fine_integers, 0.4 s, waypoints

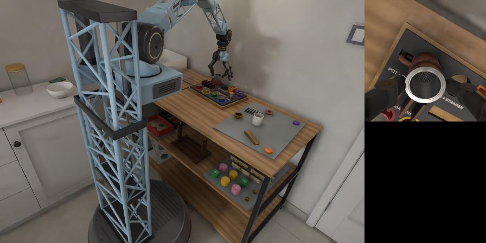R 871 227 890, 0 0 -100, 41 -91 0, 52, tips 0 -39 175, 30 95 176, 0 37 178, -30 95 176. Base. Camera -413 -721 1499, 59 59 -55, 73 -68 5
87113,22713,89021,30684,6569,-53,5207,0,-3885,17539,3034,9516,17623,0,3651,17782,-3034,9541,17618,0,0,0

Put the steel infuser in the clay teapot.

87064,22715,87839,30689,6569,-48,3711,0,-2966,17357,3034,9556,17621,0,2155,17477,-3034,9591,17605,3,0,-1
